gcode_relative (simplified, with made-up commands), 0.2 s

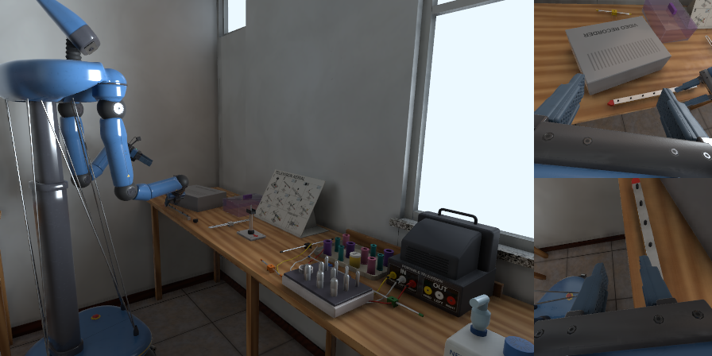R 476 -30 78, 17 72 -67, 97 -23 0, 42. L 502 215 284, 67 -46 -57, -57 -82 0, 94. Base. Camera -625 -1665 578, 76 63 -18, 64 -77 1

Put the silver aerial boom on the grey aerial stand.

T1 G91 G1 X19.2 Y8.2 Z10.1
